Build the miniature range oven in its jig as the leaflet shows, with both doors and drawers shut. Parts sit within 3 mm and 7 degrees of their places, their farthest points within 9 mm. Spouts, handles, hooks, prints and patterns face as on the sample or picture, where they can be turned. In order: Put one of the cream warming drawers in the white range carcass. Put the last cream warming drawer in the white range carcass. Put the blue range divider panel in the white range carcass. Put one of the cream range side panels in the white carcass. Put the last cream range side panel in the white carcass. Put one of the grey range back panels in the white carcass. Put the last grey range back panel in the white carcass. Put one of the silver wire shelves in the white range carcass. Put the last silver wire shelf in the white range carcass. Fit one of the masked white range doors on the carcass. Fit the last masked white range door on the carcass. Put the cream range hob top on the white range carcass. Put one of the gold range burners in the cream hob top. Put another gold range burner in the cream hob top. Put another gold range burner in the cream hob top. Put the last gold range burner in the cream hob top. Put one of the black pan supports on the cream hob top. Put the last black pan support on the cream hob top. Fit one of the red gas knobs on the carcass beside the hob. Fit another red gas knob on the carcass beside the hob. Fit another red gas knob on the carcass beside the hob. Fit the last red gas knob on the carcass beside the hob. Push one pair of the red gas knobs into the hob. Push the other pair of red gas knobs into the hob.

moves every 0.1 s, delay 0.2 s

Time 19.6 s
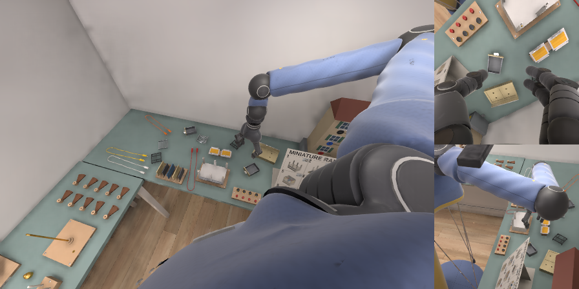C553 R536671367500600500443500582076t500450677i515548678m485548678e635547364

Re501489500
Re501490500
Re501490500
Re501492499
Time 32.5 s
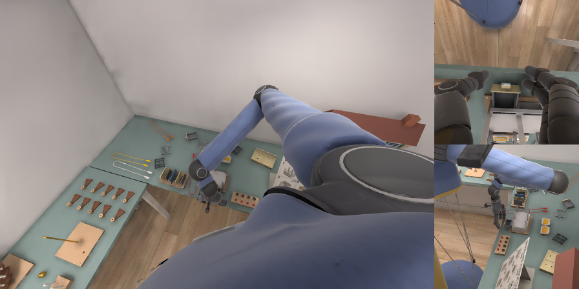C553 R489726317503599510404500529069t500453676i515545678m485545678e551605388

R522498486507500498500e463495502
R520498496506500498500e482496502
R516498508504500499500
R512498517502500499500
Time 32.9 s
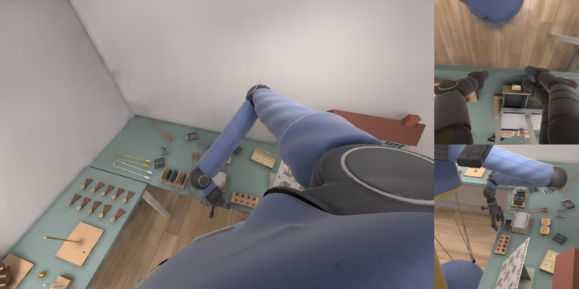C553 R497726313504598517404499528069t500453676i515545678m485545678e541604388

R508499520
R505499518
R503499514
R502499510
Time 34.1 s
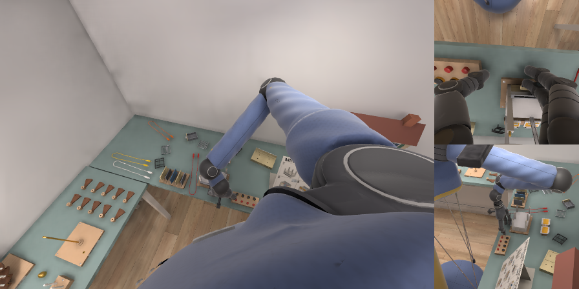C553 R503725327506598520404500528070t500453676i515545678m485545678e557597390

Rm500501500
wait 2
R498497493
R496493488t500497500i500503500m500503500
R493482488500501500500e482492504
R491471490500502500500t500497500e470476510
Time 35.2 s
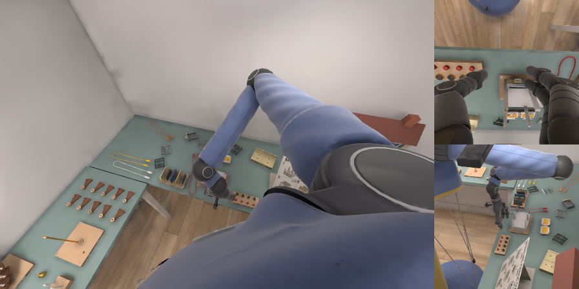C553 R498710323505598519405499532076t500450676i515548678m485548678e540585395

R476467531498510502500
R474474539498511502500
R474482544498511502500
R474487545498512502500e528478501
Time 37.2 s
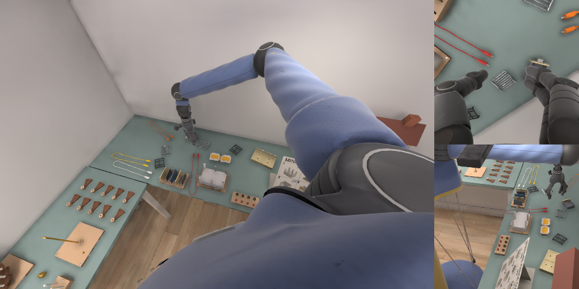C553 R450704421501600501459499591076t500450676i515548678m485548678e543569397

R486518533501507501500e470518496
R489518525501505501500
R492515517501504500500
R495512511501503500500
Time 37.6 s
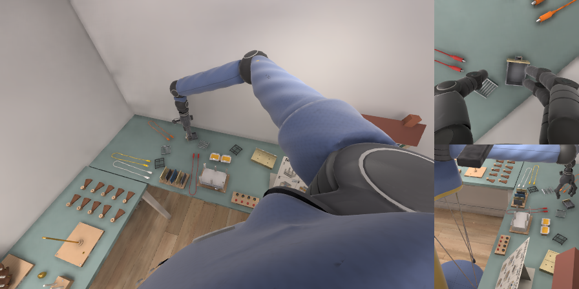C553 R445711436500600499469501595076t500450676i515548678m485548678e534574396

R497509506
R498506503
R498502501500501500500
R499500500
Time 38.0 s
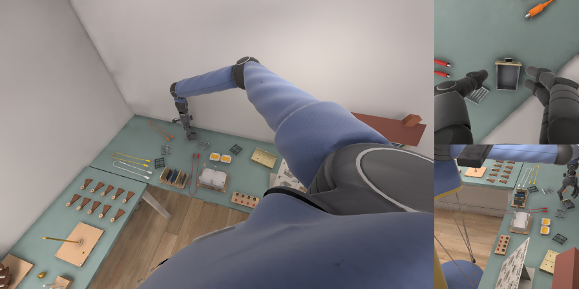C553 R442717441500600500472501596076t500450676i515548678m485548678e526579394

hold
R500499498
hold
hold
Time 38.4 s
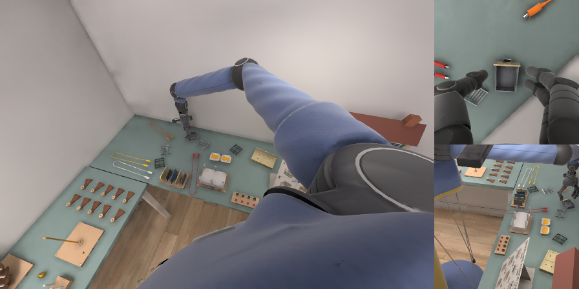C553 R442718441500600499473501596076t500450676i515548678m485548678e526580394

R500498499
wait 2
R499502499501499501500
R499507499
R500511498
R499512498
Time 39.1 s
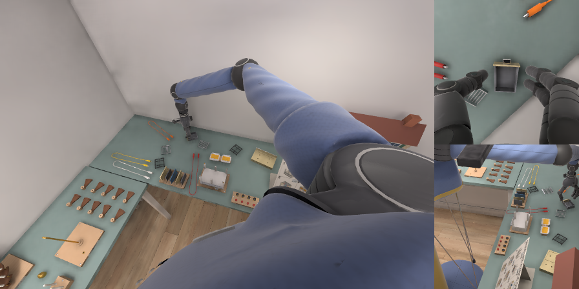C553 R442719442499600500472500596076t500450676i515548678m485548678e526580394

R499512498
R500510499t500504500i500496500m500496500
R500506499t500505500i500495500m500495500
R500502498t500505500i500495500m500495500
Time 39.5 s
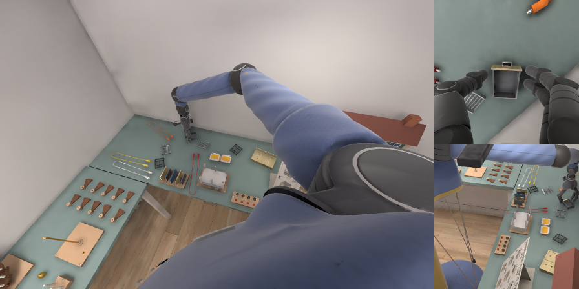C553 R442725442499600500472500596075t500451676i515548678m485548678e524585393

Rt500505500i500495500m500495500
Rt500505500i500495500m500495500
Rt500505500i500495500m500495500
Rt500505500i500495500m500495500
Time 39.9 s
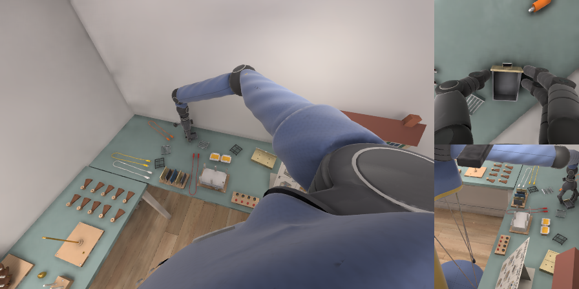C553 R442726441499600500472500596062t500457676i515542678m485542678e524586392

Rt500499500i500499500m500495500
Rt500499500i500501500m500495500
Rt500504500i500497500m500499500
Rt500510498i500494499m500497499
Rt500514497i500491498m500494498
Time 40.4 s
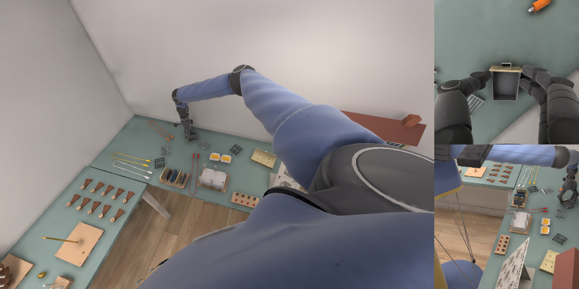C553 R442726441499600500472500596059t500457677i515540678m485537678e524586392

Ri500490498m500492498
R499495499t500512498m500491498
R499493499e496497499
R500492499e495496500
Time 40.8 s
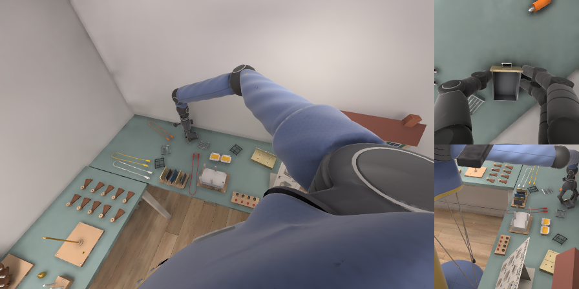C553 R442726441499600500472500596056t500461676i515539678m485538678e524585392

R500494498
R500495498
hold
hold
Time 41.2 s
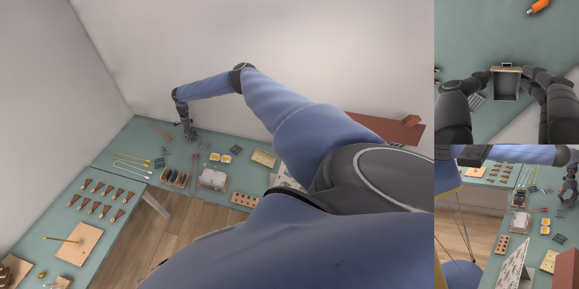C553 R442724441499600500472500596055t500461676i515539678m485538678e525584393

R499498499
hold
hold
hold
hold
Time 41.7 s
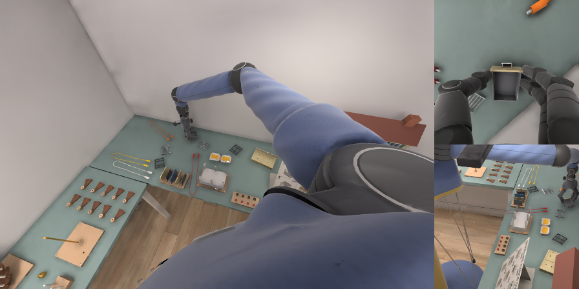C553 R442724442499600500472500596055t500461676i515539678m485538678e524583393

hold
R500498498
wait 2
R501495493500499500500
R502491485500497500500
R504485474500495500500
R506481464500494500500
R507479455500492500500e522488505
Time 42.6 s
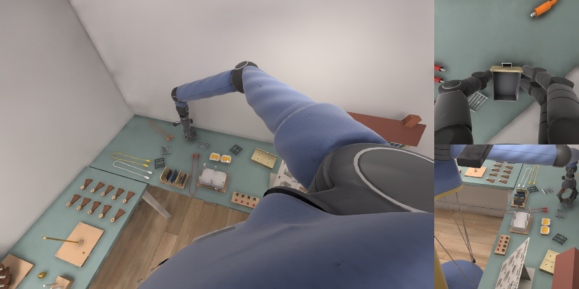C553 R442722439499600500470500595055t500461676i515539678m485538678e527582393

R507479451499491500500e518486505
R506479450499491500500e516487504
R507480450499491499500
R507480449499490499500
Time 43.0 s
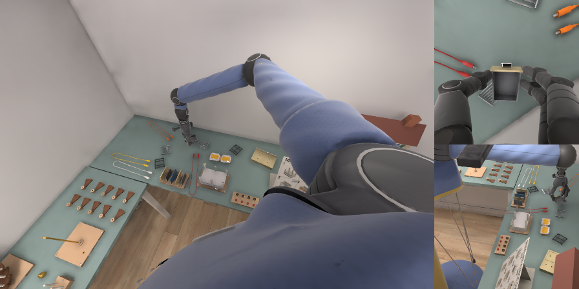C553 R445713418499600501458499591055t500461676i515539678m485538678e540574396

R507482449499490500500e512493501
R508482448499490500500e510492501
R508482449499491499500e506492501
R508484448499490499500e505494501
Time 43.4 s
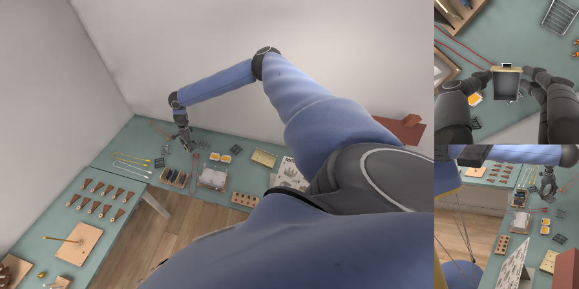C553 R448706399499600501447499585055t500461676i515539678m485538678e546571397

R508485448499490499500e503495501
R508486448499490499500e501496501
R508486447499489500500e499498500
R509488448499489500500e498499500
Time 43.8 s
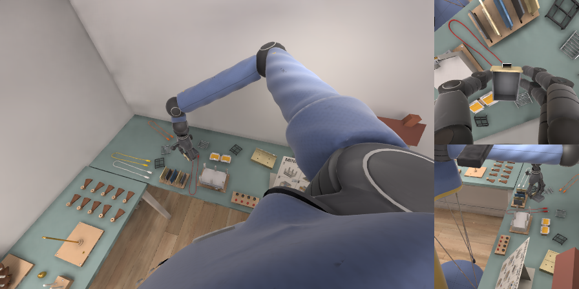C553 R452698375499600501433499574055t500461676i515539678m485538678e548567398

R510490447499489499500e494502500
R511492448500489499500e491503500
R511494447500489499500e488505500
R512497448499488499500e486506499
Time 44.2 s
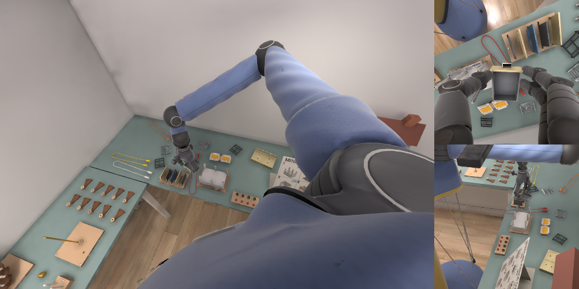C553 R456694355498600500423499564055t500461676i515539678m485538678e546567398

R513502448499488500500e485509498
R515510450499487500500
R517519456500487499500
R517529469500489499500
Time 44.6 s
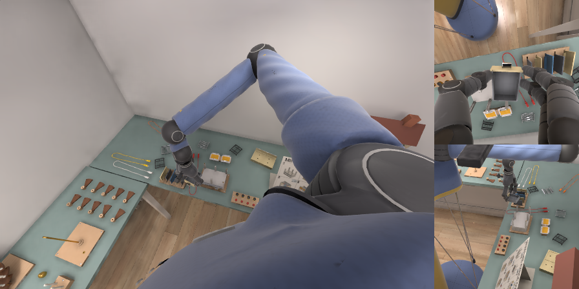C553 R462694330498600500412499547055t500461676i515539678m485538678e536572397

R517537483499491500500
R513535495499494500500e518525495
R510530503500497500500e517516497
R506526507500498500500e518514497
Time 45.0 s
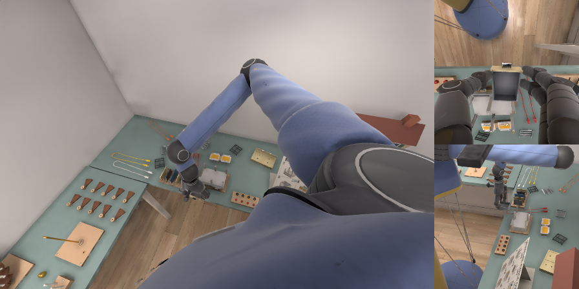C553 R469706319499600499406499534055t500461676i515539678m485538678e536583395

R505523507
R504517506
R503512504500499500500
R502508502
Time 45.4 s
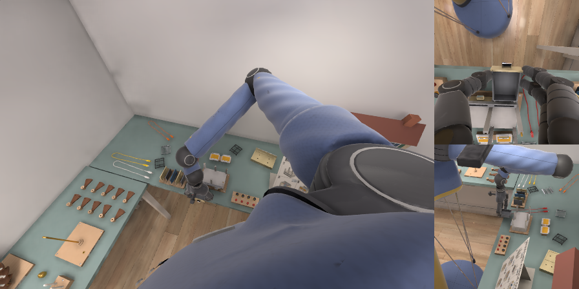C553 R472719322499600499405500530055t500461676i515539678m485538678e542590393

R500505501
R500502500
hold
R500499499501500501500
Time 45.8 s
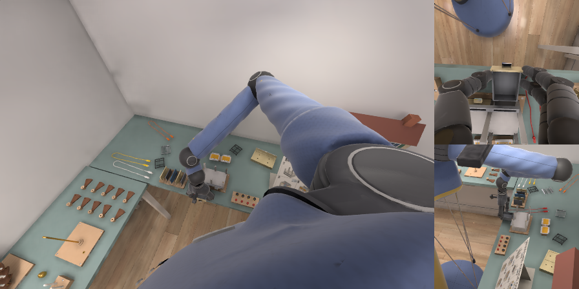C553 R473723323499600499404500529055t500461676i515539678m485538678e544592393

hold
hold
hold
R500499503
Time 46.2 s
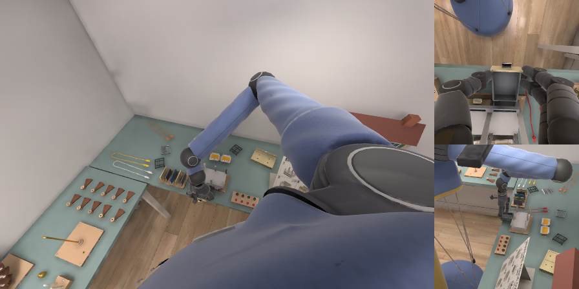C553 R473723324499600500404499529055t500461676i515539678m485538678e545592393

R501498507500501499500
R502498508
R502498507
R501498506
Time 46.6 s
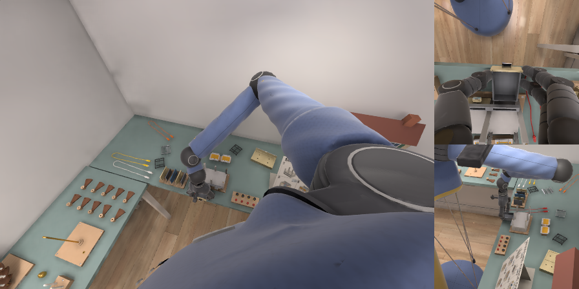C553 R473723326499600500405499530055t500461676i515539678m485538678e546591393

R501499506
R501499506
R502499506
R502499508
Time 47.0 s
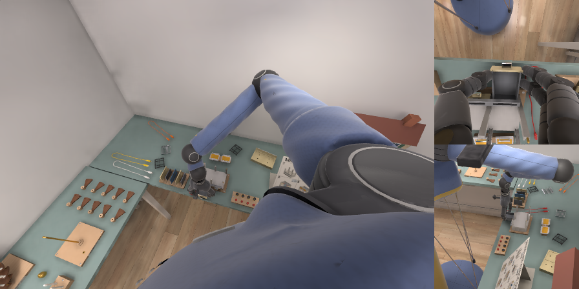C553 R474723329499600499405500530055t500461676i515539678m485538678e549590393

R503499509e510494501
R502498507e509493502
R501498504
hold
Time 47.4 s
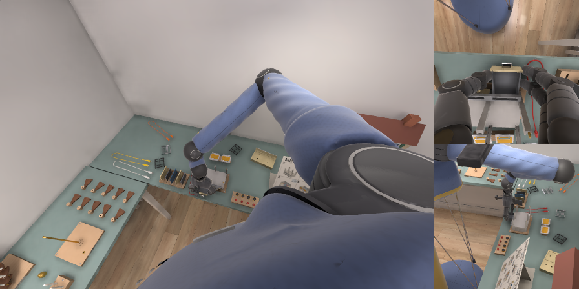C553 R475723333499600500405500530055t500461676i515539678m485537678e552588393

R500499499
R500499499
hold
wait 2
R499499498t500506499i500495499m500496499
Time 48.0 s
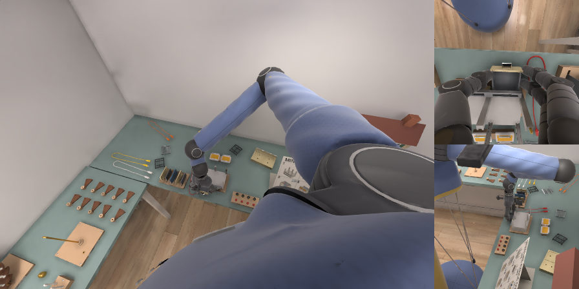C553 R476723334499600499405499530055t500461676i515539678m485537678e552588393

R499499497t500501500i500499500m500499500
Rt500499500i500502500m500502500
Rt500497500i500503500m500503500
Rt500496500i500504500m500504500
Rt500494500i500505500m500505500
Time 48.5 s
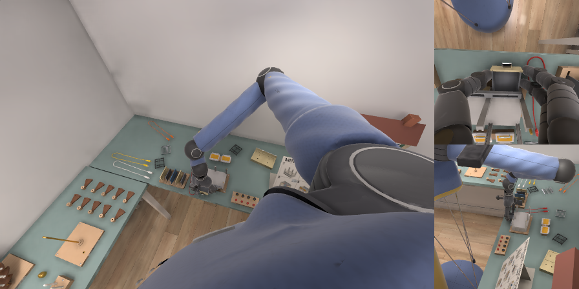C553 R475723334499600500405500530060t500459677i515542678m485540678e552588393

Ri500503500m500505500
R499499498
R498500494501500500500t500499500
R497501487503499499500
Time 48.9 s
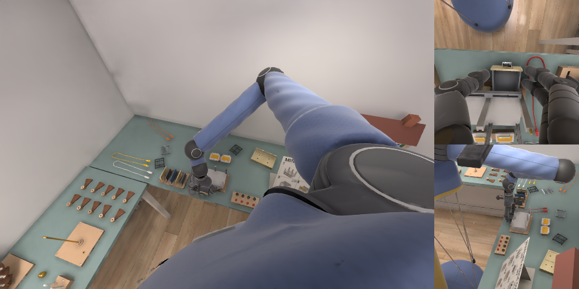C553 R475723334499600500405499530069t500453677i515545678m485544678e552588393

R494503478505499498500
R492504473506499498500
R493503477506499498500
R496502484504499498500
